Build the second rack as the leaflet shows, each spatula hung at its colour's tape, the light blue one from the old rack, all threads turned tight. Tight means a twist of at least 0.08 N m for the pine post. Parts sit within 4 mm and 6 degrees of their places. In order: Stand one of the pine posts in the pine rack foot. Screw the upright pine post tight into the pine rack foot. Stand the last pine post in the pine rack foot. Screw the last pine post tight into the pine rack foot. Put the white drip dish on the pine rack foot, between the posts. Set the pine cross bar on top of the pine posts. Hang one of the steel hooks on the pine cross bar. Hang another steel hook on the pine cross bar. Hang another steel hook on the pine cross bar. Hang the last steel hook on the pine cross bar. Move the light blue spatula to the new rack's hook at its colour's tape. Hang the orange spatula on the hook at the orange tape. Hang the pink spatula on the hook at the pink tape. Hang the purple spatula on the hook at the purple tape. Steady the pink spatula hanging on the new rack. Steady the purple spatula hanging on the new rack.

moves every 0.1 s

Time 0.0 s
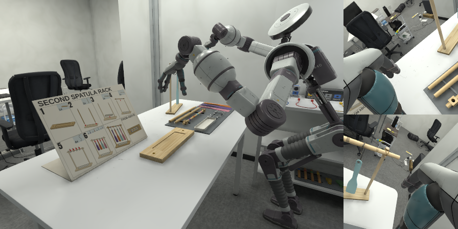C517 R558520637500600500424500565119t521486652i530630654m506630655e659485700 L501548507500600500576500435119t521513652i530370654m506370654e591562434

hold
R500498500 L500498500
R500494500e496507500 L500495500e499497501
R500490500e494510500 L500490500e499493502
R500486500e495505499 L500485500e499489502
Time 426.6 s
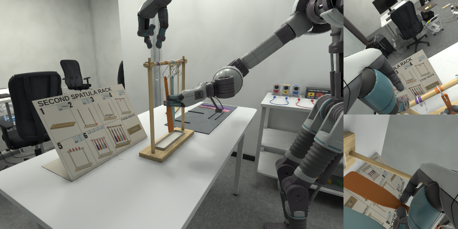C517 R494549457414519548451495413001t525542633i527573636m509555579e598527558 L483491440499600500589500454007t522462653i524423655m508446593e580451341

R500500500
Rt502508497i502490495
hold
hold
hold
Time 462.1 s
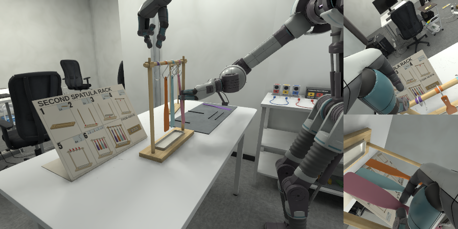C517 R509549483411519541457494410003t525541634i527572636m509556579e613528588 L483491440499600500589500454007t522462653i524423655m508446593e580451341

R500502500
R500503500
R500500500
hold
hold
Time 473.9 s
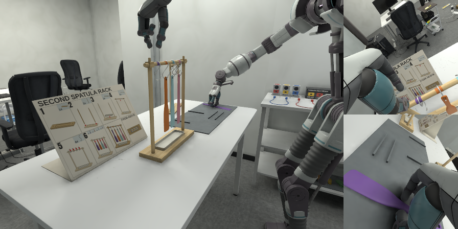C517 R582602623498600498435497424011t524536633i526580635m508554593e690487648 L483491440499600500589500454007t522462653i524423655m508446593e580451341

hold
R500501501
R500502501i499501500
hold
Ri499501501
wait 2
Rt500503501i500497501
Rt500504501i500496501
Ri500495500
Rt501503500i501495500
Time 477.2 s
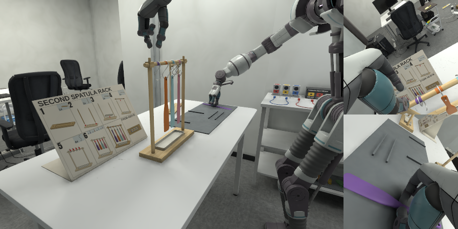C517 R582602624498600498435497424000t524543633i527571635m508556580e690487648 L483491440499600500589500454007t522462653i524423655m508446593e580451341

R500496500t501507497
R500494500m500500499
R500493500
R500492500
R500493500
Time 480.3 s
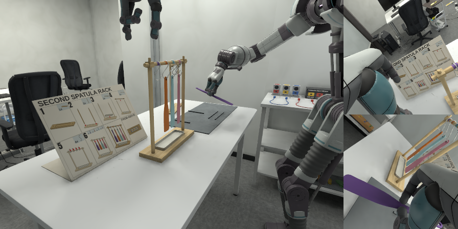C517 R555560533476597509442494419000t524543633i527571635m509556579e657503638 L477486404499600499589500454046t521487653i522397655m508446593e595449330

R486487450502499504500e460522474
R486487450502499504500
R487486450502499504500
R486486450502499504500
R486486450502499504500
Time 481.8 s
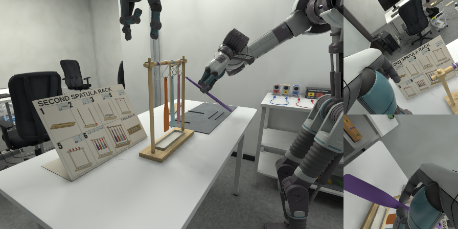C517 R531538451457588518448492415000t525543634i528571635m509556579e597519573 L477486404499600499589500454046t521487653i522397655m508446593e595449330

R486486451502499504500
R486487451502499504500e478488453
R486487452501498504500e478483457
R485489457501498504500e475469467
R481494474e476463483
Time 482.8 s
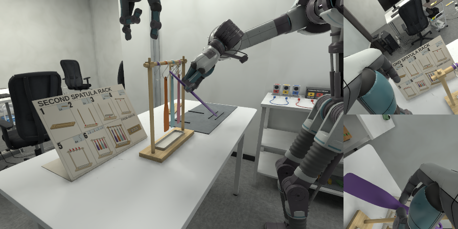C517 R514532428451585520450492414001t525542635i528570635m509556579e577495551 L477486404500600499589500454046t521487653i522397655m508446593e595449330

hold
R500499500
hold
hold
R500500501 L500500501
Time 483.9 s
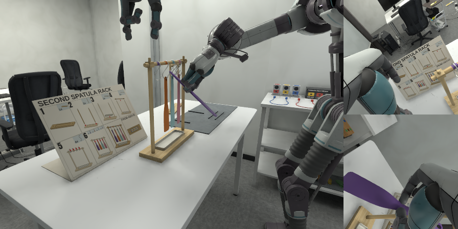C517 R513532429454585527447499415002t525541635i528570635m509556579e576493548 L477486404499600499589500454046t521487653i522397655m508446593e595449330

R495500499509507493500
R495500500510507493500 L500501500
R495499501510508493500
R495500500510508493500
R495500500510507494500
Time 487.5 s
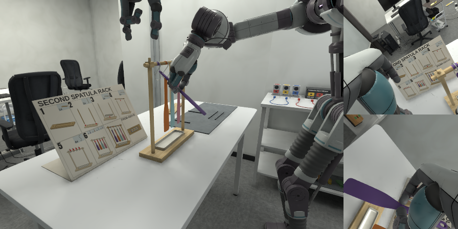C517 R505533434479589541439521423000t525543634i527570635m509556579e570478539 L477486404499600499589500454046t521487653i522397655m508446593e595449330

R500500499
hold
hold
hold
R500502501501501499500
R500504501501501498500
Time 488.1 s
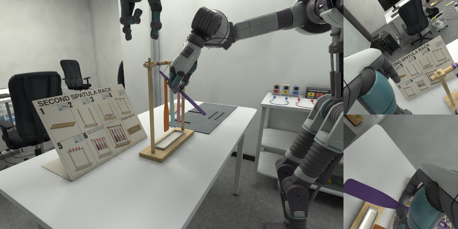C517 R505533434479589541439521424000t525543634i527569635m509556579e570478538 L477486404499600499589500454046t521487653i522397655m508446593e595449330

R499504500501501498500
R499504500501501498500
R499504501
R498505502500501499500
R498505502
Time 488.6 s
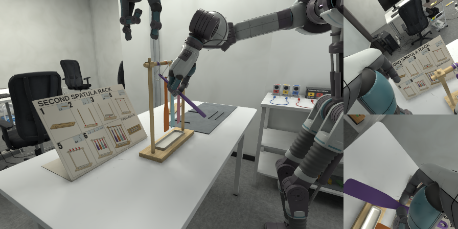C517 R504536434483589543438524425000t525543634i527570635m509556579e571479537 L477486404499600499589500454046t521487653i522397655m508446593e595449330

R498505501501501500500
R498505501502501501500
R497506501502501502500
R497507501503500505500
R496508502505500508500
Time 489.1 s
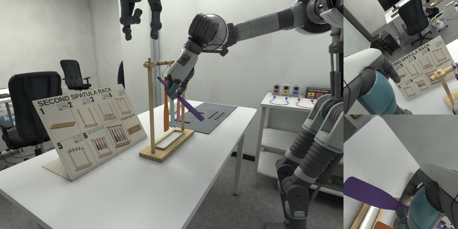C517 R503539435481587546436525427000t525542634i527570635m509556579e571480535 L477486404499600499589500454046t521487653i522397655m508446593e595449330

R495509503506500509500e499496495
R495509503506501509500t500509495i501494497e499497495
R495508503506501509500e502507495
R495509503506500509500e505519495
R493507503506500510500e506522495
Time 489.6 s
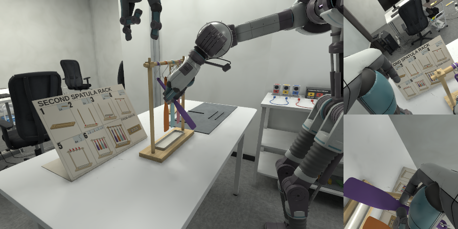C517 R499543437467577555432521430001t524542634i527571636m509556579e571483533 L477486404499600499589500454046t521487653i522397655m508446593e595449330

R493507503505500510500e507522495
R493507504506500510500e508522495
R494506504506500510500e508520495
R494507504506500510500e506515495
R493506504506500510500e505513495
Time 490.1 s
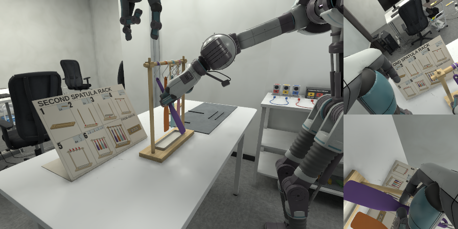C517 R495546440455564563428516432001t524542634i527571636m509556579e575494530 L477486404499600499589500454046t521487653i522397655m508446593e595449330

R492506504506500510500e507517495
R491506505505500510500e508520495
R491504505505500509500e507516496
R492503505505500508500e505511497
Re503506498
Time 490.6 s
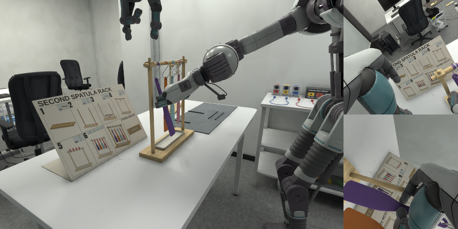C517 R490548442446549568426510434002t524542634i527572636m509556579e579502528 L477486404499600499589500454046t521487653i522397655m508446593e595449330

hold
R500500500
hold
hold
hold
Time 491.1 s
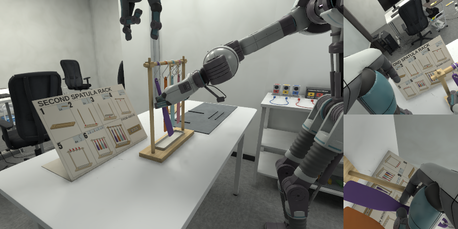C517 R489548443445548569426510434002t524542634i527572636m509556579e579502528 L477486404499600499589500454046t521487653i522397655m508446593e595449330

R501501500
R501502500
R502502500
R501502500
R501502501
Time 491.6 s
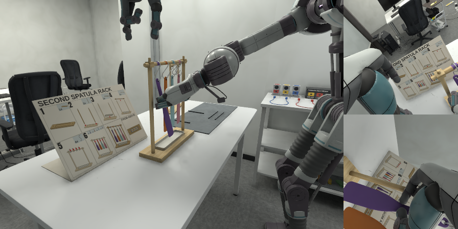C517 R490549443445548569426510434002t523541634i527572636m509556579e579503528 L477486404499600499589500454046t521487653i522397655m508446593e595449330

hold
hold
hold
R500500500
hold
hold
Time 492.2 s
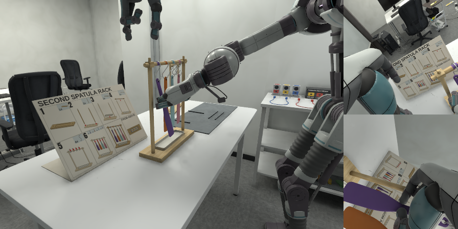C517 R490549443445548569426510434002t523541634i527572636m509556579e579503528 L477486404499600499589500454046t521487653i522397655m508446593e595449330

hold
R500500500
hold
Rt503511494
hold
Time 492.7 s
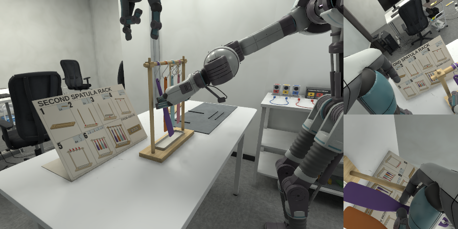C517 R490549443445548569426510434002t523541634i527572636m509556579e579503528 L477486404499600499589500454046t521487653i522397655m508446593e595449330

Rt502508496i501495497
Rt500502499i500498499
Rt500499500i500501500
hold
Rt500499500i500501500
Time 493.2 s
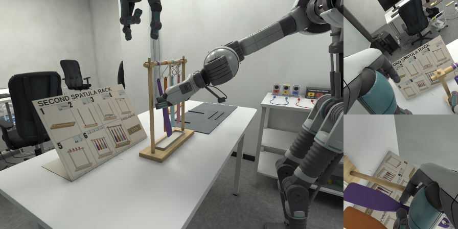C517 R490549443445548569426510434004t523540634i527573636m509556579e579503528 L477486404499600499589500454046t521487653i522397655m508446593e595449330

Rt500498500i500501500
Rt500496500i499504500
Rt500494500i499508500m500499505
Rt500496499i499507499m500498509
Rt501499499m500498509
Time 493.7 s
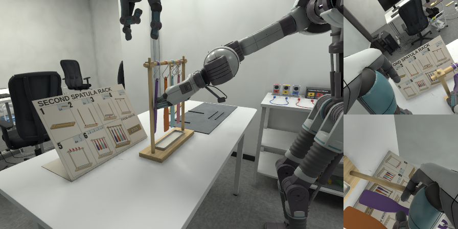C517 R490549443445548569426510434012t523535634i526581635m509554586e579503528 L477486404499600499589500454046t521487653i522397655m508446593e595449330

Rm500500507
Rm500501505
hold
Rm500500502
R501500499
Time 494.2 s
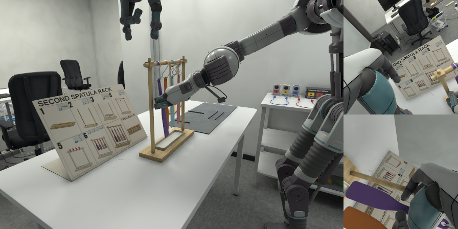C517 R490549443445548569426510434012t524535633i526581635m509554592e579503528 L477486404499600499589500454046t521487653i522397655m508446593e595449330

R505501495i500499500m500500501
R509501491e506512494
R511501490e510518492
R512501490e508513493
R511499490
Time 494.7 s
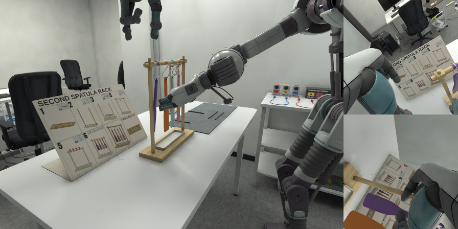C517 R495549438445548569426510434012t524535633i526581635m509554593e582508525 L477486404499600499589500454046t521487653i522397655m508446593e595449330

R511500491
R507500495
R502500498
hold
hold
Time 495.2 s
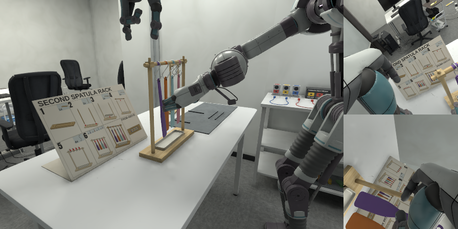C517 R498549436445548569426510434012t524535633i526581635m509554593e583509524 L477486404499600499589500454046t521487653i522397655m508446593e595449330

hold
hold
hold
hold
hold
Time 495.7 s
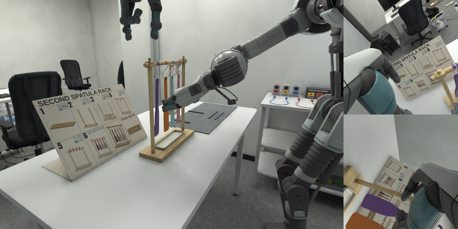C517 R498549436445548569426510434012t524535633i526581635m509554593e583509524 L477486404499600499589500454046t521487653i522397655m508446593e595449330

hold
hold
hold
hold
hold
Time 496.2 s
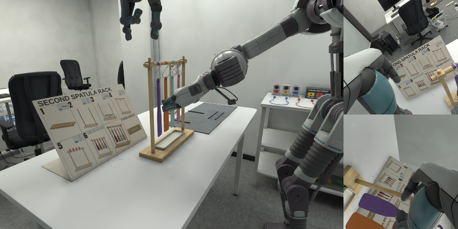C517 R498549436445548569426510434012t524535633i526581635m509554593e583509524 L477486404499600499589500454046t521487653i522397655m508446593e595449330

hold
hold
hold
hold
hold
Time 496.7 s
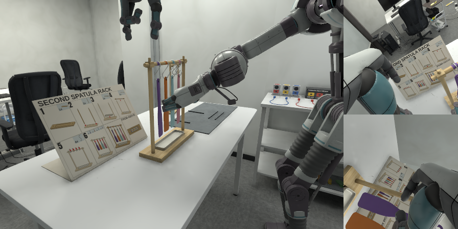C517 R498549436445548569426510434012t524535633i526581635m509554593e583509524 L477486404499600499589500454046t521487653i522397655m508446593e595449330

hold
hold
hold
hold
hold
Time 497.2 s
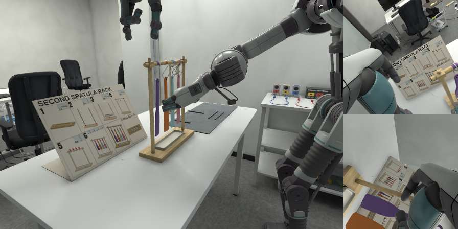C517 R498549436445548569426510434012t524535633i526581635m509554593e583509524 L477486404499600499589500454046t521487653i522397655m508446593e595449330

hold
hold
hold
hold
hold
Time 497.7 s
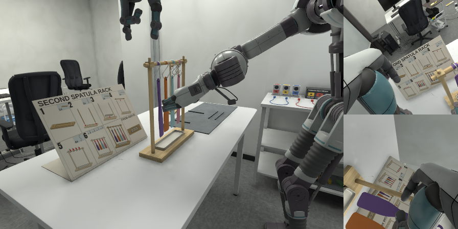C517 R498549436445548569426510434012t524535633i526581635m509554593e583509524 L477486404499600499589500454046t521487653i522397655m508446593e595449330

hold
Rt500500501i500501502
Rt501493508i498510511
Rt500480518i496528519
Rt501461518i496538515
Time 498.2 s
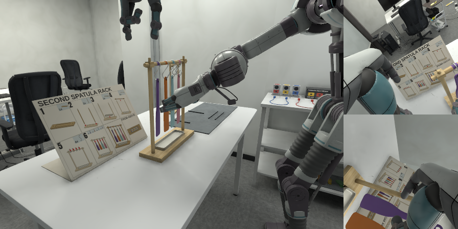C517 R498549436445548569426510434037t525521648i522603653m509554593e583509524 L477486404499600499589500454046t521487653i522397655m508446593e595449330

Rt500464510i499531505
Rt498475501i500519498
Rt496489498
Rt497494498
hold
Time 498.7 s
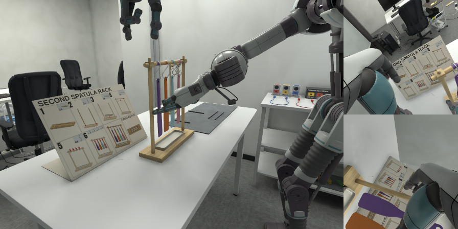C517 R498549436445548569426510434084t522487652i522629653m509554593e583509524 L477486404499600499589500454046t521487653i522397655m508446593e595449330

hold
hold
R508500504502496504500t500507501i500499500
R516501508504493508500t500511502i500496502e505512523
R521501514504491509500t500512501i500493501e511522531
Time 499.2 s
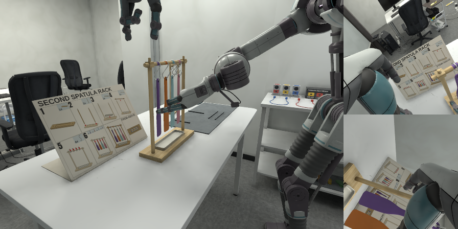C517 R502549438437541566430507429076t522495653i522627654m509554593e584511528 L477486404500600500589500454046t521487653i522397655m508446593e595449330

R523500518504490510500t500511500i500490501e515525536
R521498522505491510500t500511500i500490500e517523538
R519497524505492508500t500511500i500492499e518521536
R516496524504493507500t500511500i500492499e518519536
R515496525503494507500t500511500i500491500
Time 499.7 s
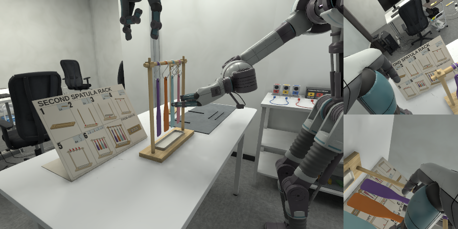C517 R512546450422527557441502419050t522512653i522610654m509554593e592523548 L477486404499600499589500454046t521487653i522397655m508446593e595449330

R514496526503495507500t500511500i500490500
R513495526504495507500t500510500i500490500
R513495526504494507500t500509500i500489500
R514495526503494506500t500508500i500489500e507492537
R514495526503494506500t500508500i501489500e507491536
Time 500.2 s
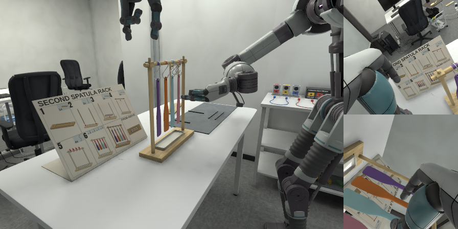C517 R519543463414514549451500413027t522527653i522593655m509554593e597522569 L477486404499600500589500454046t521487653i522397655m508446593e595449330

R513495525503494507500t500501500i501494500e508491535
R512497526503494507500t500502500i500496500e510492535
R510495525503494506500t500499500i499500500e510490533
R504496522503496505500t500504499i500496499m500500499e508490527
R498498518502497503500t500501500i500499500m500500501
